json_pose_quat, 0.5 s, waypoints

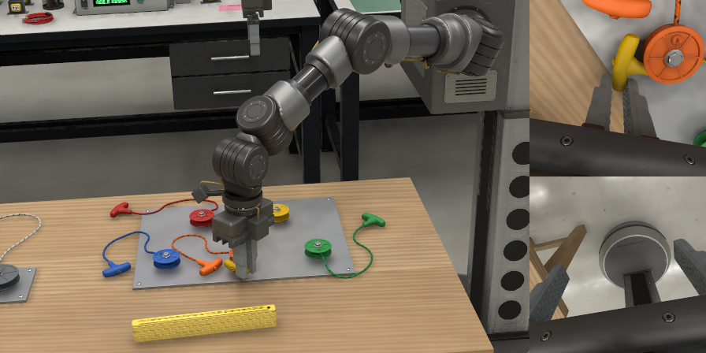R 518 14 239, 0 0 -100, 0 -100 0, 110. L 576 657 22, 1 0 -100, -70 -72 -1, 13. Camera 593 2001 853, -4 -90 -44, -100 6 -4
{"right": {"position": [0.518, 0.014, 0.239], "rotation": [0.000, 1.000, 0.000, -0.001], "gripper": 0.110}, "left": {"position": [0.576, 0.657, 0.022], "rotation": [0.003, -0.926, 0.377, -0.004], "gripper": 0.013}}

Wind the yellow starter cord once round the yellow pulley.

{"right": {"position": [0.517, 0.016, 0.240], "rotation": [0.000, 1.000, 0.001, 0.000]}, "left": {"position": [0.514, 0.663, 0.024], "rotation": [0.002, -0.990, 0.140, -0.001], "gripper": 0.000}}
